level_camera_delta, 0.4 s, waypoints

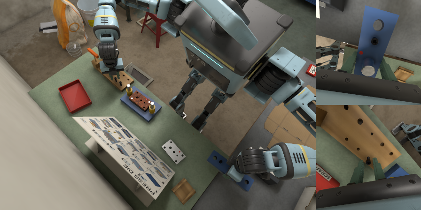R -197 875 601, 0 100 0, 97 0 24, 24. L 349 853 114, -1 100 0, -63 -1 -77, 56. Base. Camera 938, 4 89 45, 100 -4 0

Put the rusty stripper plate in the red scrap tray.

R536462468500484500537 L500491501500500500490 B500500500
